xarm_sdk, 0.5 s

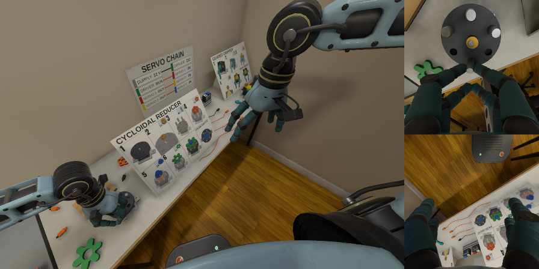R 344 -224 350, 0 0 -100, 0 100 0, 112, tips 19 -66 131, 19 66 131, -19 66 131, -19 -66 131. L 298 230 93, -17 -1 -99, 7 -100 0, 8, tips 19 10 131, 19 -15 131, -19 -6 131, -19 7 131. Base. Camera 127 -20 629, 63 -17 -76, -26 -96 0
right.set_servo_cartesian([344.0, -224.4, 350.2, 179.9, -0.1, -180.0])
right.set_gripper_position(850)
right.move_thumb(18.6, -65.8, 131.2)
right.move_index(18.6, 65.7, 131.2)
right.move_middle(-18.6, 65.7, 131.2)
right.move_ring(-18.6, -65.7, 131.2)
left.set_servo_cartesian([297.7, 230.1, 92.6, -179.9, 9.8, 3.9])
left.set_gripper_position(61)
left.move_thumb(18.5, 9.6, 131.1)
left.move_index(18.6, -14.6, 130.9)
left.move_middle(-18.6, -6.3, 130.6)
left.move_ring(-18.6, 6.8, 130.5)
base.move(0.0, 0.0, 0.0)

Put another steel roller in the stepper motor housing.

right.set_servo_cartesian([343.9, -224.4, 350.2, 179.9, 0.0, -180.0])
left.set_servo_cartesian([298.3, 229.2, 85.7, -179.9, 9.7, 3.9])
left.set_gripper_position(0)
left.move_thumb(18.5, 5.7, 130.2)
left.move_index(18.6, -9.8, 129.2)
left.move_middle(-18.6, -3.4, 129.0)
left.move_ring(-18.6, 3.1, 129.2)
base.move(0.1, 0.0, 0.0)
